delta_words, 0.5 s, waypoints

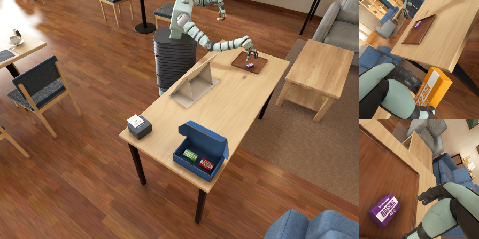R 606 1089 1618, 8 98 -15, 88 0 47, 78, tips 13 -6 105, 18 84 106, 4 85 105. L 424 1041 2260, 0 100 0, -54 0 84, 31, tips 13 -17 104, 17 -60 105, 4 -60 105. Base. Camera 1195, 0 76 65, 100 1 0

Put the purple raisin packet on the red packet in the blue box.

R right 12 down 48 away 26 open 1t500500500i500500500m500500500 L right 0 close 15t501484496i500510498m500506498 B500500500
